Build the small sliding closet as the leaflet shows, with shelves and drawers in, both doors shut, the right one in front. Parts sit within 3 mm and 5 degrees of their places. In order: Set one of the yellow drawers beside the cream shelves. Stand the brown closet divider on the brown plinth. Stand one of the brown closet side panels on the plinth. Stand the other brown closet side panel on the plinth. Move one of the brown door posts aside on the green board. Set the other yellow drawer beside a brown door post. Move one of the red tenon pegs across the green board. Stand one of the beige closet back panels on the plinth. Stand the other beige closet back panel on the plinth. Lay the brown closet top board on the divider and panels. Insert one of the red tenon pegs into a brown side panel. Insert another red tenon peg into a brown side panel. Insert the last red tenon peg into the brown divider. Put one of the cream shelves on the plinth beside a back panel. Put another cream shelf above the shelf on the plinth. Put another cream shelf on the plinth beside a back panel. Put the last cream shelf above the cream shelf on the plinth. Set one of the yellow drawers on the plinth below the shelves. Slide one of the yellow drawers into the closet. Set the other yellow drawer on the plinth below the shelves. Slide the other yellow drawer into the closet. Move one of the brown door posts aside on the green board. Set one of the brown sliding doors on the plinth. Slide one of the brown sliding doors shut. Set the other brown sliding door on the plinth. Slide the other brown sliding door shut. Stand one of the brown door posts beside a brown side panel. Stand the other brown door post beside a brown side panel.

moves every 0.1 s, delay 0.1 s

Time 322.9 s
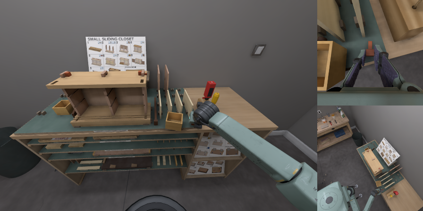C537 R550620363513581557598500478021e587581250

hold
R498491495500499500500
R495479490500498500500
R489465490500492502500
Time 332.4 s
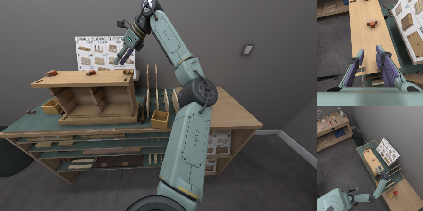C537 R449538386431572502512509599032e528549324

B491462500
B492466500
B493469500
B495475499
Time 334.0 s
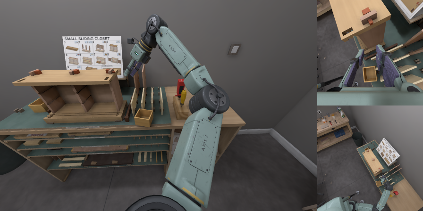C537 R459558391441580509541520589032e538555321

R504526510492515494500
R500523511492516494500
R497521511493516494500
R496520510493515494500
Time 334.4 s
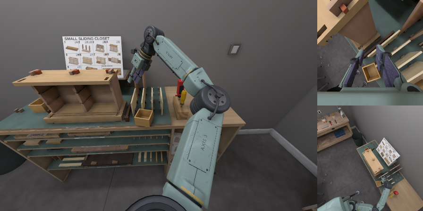C537 R460568396450586512561525575032e537555322

R496518510493515493500
R496517510494515492500
R494516509494515491500
R495516509494515491500
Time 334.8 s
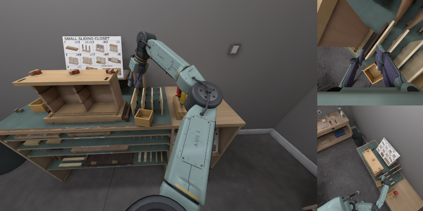C537 R457576400465593512581523554032e530552324

R495516509494514491500
R496516509494514490500
R495516509494515490500
R495515509494515491500
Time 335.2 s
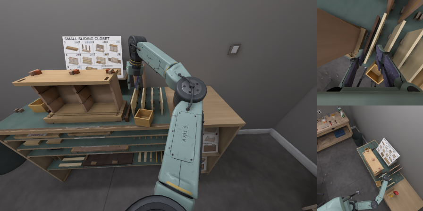C537 R455583404480598509593515534032e519550327

R495515509494514491500
R495515509494514491500
R495515509494514491500
R496513508495513491500
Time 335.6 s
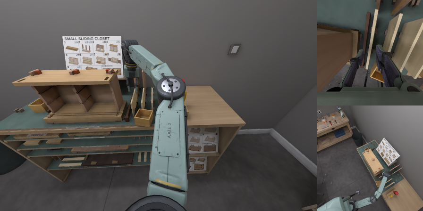C537 R454589407493600503599507515032e503552331

R496510505496510493500
R498506503498506496500
R499503502
R500501501500501499500
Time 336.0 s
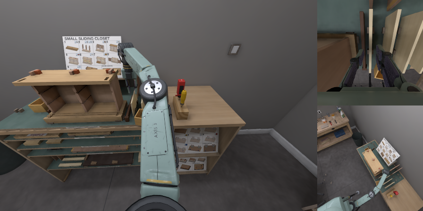C537 R453592409499600500600501505032e493554332

hold
hold
hold
hold
hold
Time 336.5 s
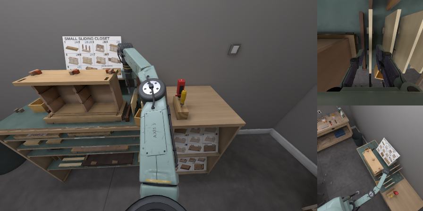C537 R453592409500600500600500505032e493554332

R500507500
R500515500
R501526500
R501532500
